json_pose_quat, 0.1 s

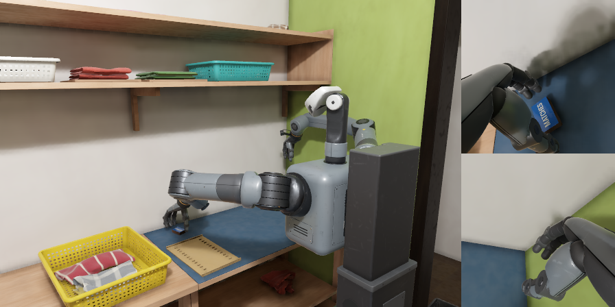R 701 -419 275, 0 0 -100, 91 -42 0, 45, tips 17 16 124, 26 78 124, 6 78 125, -15 78 121. L 725 232 33, -1 0 -100, -96 -30 0, 78, tips 17 1 124, 28 -94 125, 6 -94 125, -17 -94 121. Base. Camera -601 804 663, 82 -53 -20, -55 -84 -2
{"right": {"position": [0.701, -0.419, 0.275], "rotation": [0.002, 0.843, 0.537, -0.001], "gripper": 0.045, "thumb": [0.017, 0.016, 0.124], "index": [0.026, 0.078, 0.124], "middle": [0.006, 0.078, 0.125], "ring": [-0.015, 0.078, 0.121]}, "left": {"position": [0.725, 0.232, 0.033], "rotation": [0.000, 0.805, -0.593, -0.003], "gripper": 0.078, "thumb": [0.017, 0.001, 0.124], "index": [0.028, -0.094, 0.125], "middle": [0.006, -0.094, 0.125], "ring": [-0.017, -0.094, 0.121]}, "base": [0.000, 0.000, 0.000]}

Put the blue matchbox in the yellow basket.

{"right": {"index": [0.027, 0.078, 0.125]}, "left": {"position": [0.725, 0.232, 0.025], "index": [0.028, -0.093, 0.125], "middle": [0.006, -0.095, 0.125]}}
